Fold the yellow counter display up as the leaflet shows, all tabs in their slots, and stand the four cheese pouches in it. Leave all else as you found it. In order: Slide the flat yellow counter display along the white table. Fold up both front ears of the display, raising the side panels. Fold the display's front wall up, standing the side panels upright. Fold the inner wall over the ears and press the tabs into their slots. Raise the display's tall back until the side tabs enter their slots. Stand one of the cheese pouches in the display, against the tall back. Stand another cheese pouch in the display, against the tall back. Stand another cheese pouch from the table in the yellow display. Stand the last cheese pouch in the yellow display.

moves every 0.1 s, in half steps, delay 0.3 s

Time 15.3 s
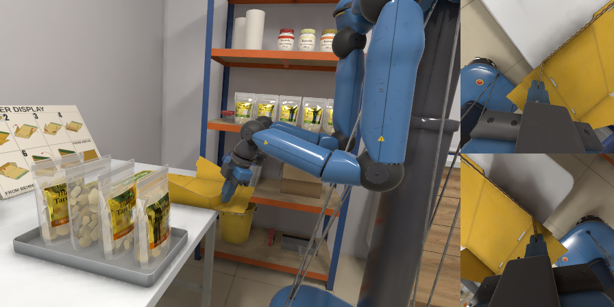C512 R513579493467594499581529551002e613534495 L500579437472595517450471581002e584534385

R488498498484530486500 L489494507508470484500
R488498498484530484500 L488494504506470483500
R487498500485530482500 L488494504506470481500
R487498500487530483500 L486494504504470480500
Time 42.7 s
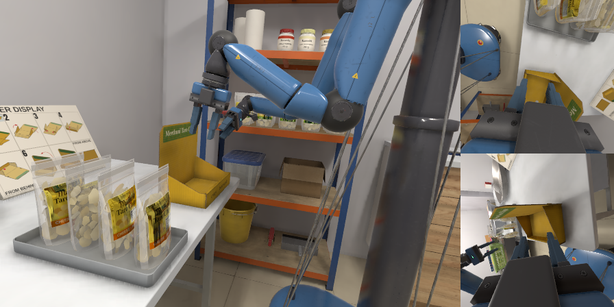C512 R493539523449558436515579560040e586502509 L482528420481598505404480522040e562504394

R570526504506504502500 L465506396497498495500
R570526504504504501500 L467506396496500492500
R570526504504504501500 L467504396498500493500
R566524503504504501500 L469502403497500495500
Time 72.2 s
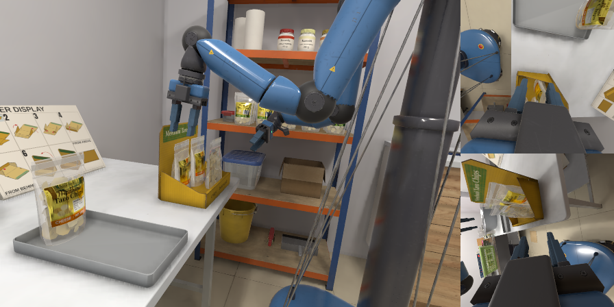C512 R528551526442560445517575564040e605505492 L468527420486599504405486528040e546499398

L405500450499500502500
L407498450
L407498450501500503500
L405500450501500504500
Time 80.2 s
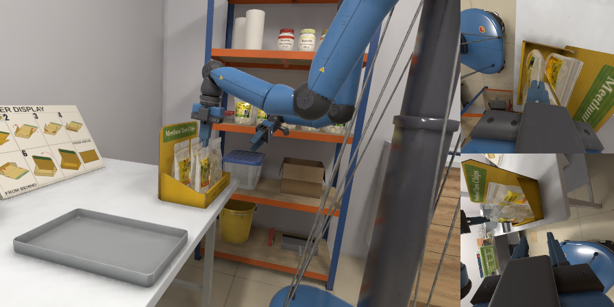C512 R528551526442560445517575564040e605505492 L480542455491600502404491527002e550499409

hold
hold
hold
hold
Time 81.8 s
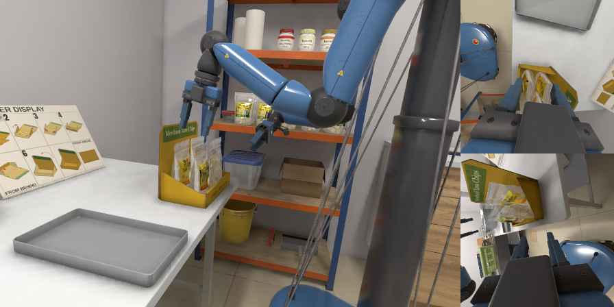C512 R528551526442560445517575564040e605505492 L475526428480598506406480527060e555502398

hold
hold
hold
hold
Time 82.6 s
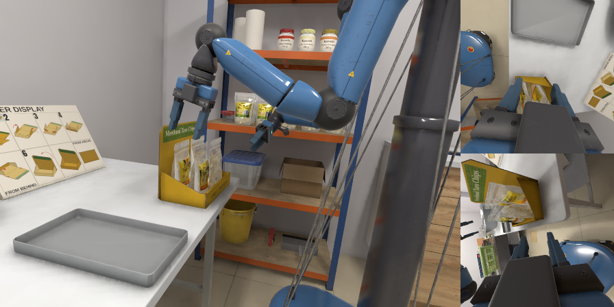C512 R528551526442560445517575564040e605505492 L471526412475597507407474527060e557503394

hold
hold
hold
hold
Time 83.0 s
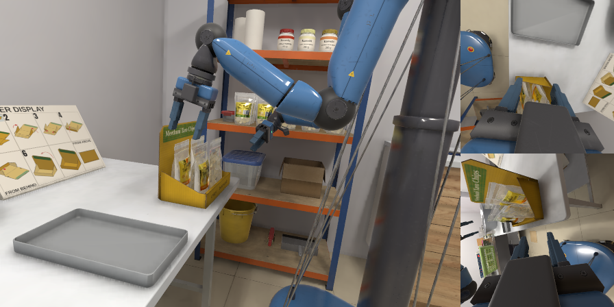C512 R528551526442560445517575564040e605505492 L471526412475597507407474527060e557503394

hold
hold
hold
hold
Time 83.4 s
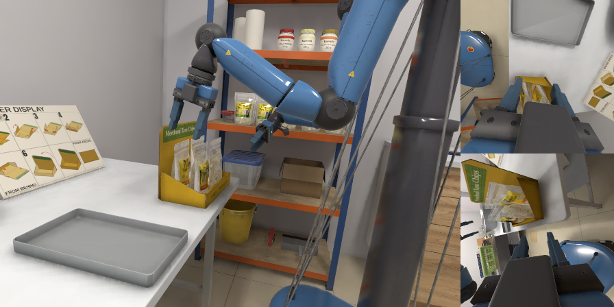C512 R528551526442560445517575564040e605505492 L471526412475597507407474527060e557503394

done
